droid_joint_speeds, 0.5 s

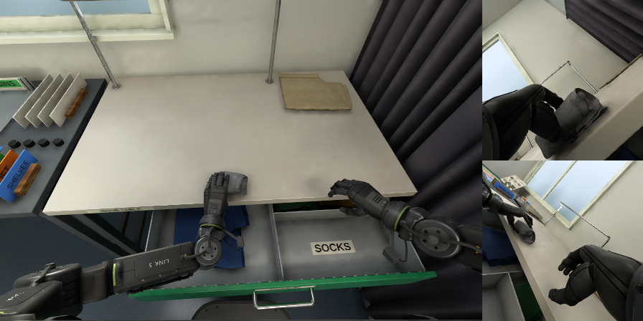R joints 20 90 -67 127 -84 -14 146, 384 -251 875, 37 30 -88, 69 55 47, 34, tips 13 16 104, 17 63 106, 3 63 105, -10 63 102, -23 64 92. L joints 20 31 -78 101 -71 -67 105, 464 47 812, 80 -9 -59, -58 6 -81, 45, tips 13 -16 106, 18 -74 108, 3 -74 107, -12 -77 104, -25 -74 92. Torso joints 730. Base. Head 0 53. Camera 125 -2 1392, 60 0 -80, 0 -100 0

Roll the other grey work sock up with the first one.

[0.00, 0.00, 0.00, 0.00, 0.00, 0.00, 0.00, 0.57, 0.000, 0.000, 0.000, 0.000, 0.000, 0.000, 0.000, 0.000, 0.000, 0.000, 0.000, 0.000, 0.000, 0.000, 0.000, 0.02, 0.04, 0.08, 0.20, 0.46, 0.04, -0.34, 0.00, 0.000, 0.032, -0.010, 0.001, 0.001, 0.001, -0.001, -0.008, -0.001, 0.002, -0.003, 0.000, 0.002, -0.007, -0.003, 0.000, 0.000, 0.000, 0.000, 0.00, 0.00]
